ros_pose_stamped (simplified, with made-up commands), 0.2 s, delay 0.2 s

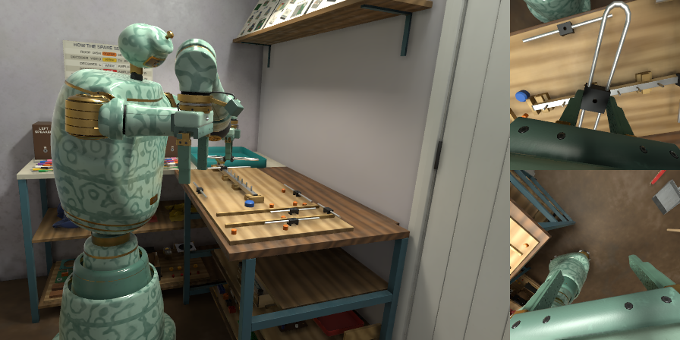R 412 -390 271, 0 0 -100, 0 -100 0, 110. L 334 361 157, 1 -1 -100, -5 100 -1, 39. Base. Camera 615 -1061 440, -11 97 -23, 99 13 6
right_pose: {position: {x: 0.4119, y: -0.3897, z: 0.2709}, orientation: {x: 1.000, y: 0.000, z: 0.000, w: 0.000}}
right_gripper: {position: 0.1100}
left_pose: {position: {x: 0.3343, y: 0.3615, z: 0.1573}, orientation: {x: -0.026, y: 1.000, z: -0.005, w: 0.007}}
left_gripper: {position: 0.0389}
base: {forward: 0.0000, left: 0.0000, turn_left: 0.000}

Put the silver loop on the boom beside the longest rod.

right_pose: {position: {x: 0.4118, y: -0.3900, z: 0.2709}, orientation: {x: 1.000, y: 0.000, z: 0.000, w: 0.000}}
left_pose: {position: {x: 0.3035, y: 0.4601, z: 0.1512}, orientation: {x: -0.163, y: 0.987, z: 0.001, w: 0.002}}
left_gripper: {position: 0.0000}
base: {forward: -0.0001, left: 0.0002, turn_left: 0.000}
